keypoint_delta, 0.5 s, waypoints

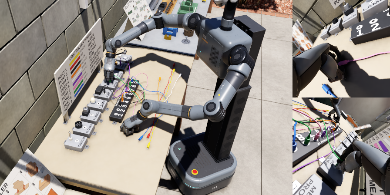R -196 1285 1624, -8 99 -7, -9 -8 -99, 2, tips 16 32 125, 24 49 124, 6 53 126, -14 43 56. L -54 1362 1232, -2 100 0, 96 2 27, 10, tips 18 -28 107, 26 -64 109, 6 -44 75, -13 -40 66. Base. Camera 1361, 2 66 75, 100 -3 0

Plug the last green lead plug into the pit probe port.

R499503500500501494500501503t504527490i499488494m500486492r500500500 L500502500499500500499500500t500500500i500500500m500500500r500500500 B500500500
